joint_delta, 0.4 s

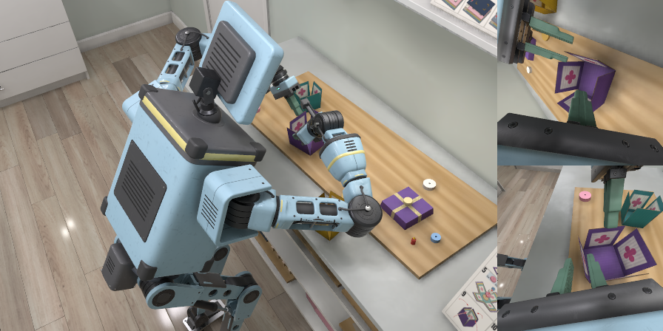R joints 103 34 -63 114 -87 66 -32, 462 6 125, 0 72 -69, 96 19 20, 26. L joints 137 47 -100 110 114 -50 66, 517 88 139, 12 -63 -77, -12 76 -64, 0. Torso joints 320. Base. Camera -309 -1058 1267, 33 63 -70, 84 -54 -8

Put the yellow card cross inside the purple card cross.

R460640553604569505468503 L491621528490562417372500 B500500500
